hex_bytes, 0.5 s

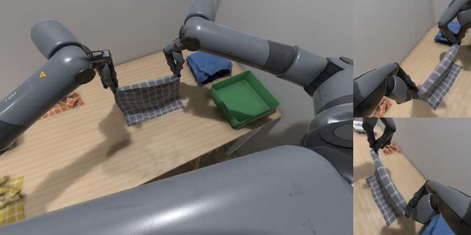R -2 462 440, 11 97 -22, -71 23 66, 0, tips 17 39 123, 23 47 124, 6 51 124, -13 48 121. L -217 441 354, 11 97 -22, 5 -23 -97, 0, tips 13 -39 124, 24 -49 124, 6 -52 125, -13 -48 121. Base. Camera 661, 0 89 46, 100 0 0

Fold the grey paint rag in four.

75899A9077E37DE801FFC8008008008008008008008008008008008007366109328107E8800FFF800800800800800800800800800800800800800800800
